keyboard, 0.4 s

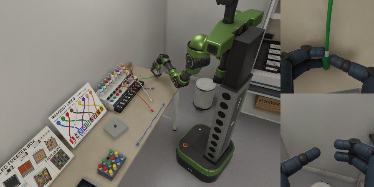R 739 1191 1935, 22 6 97, 97 -8 -21, 22, tips 0 -20 130, 12 19 131, -12 19 131. L 58 1286 1683, -12 98 -13, -71 1 71, 5, tips 0 11 127, 12 -10 130, -12 -12 130. Base. Camera 2121, -5 67 74, 100 7 0

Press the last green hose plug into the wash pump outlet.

L> r3 x5
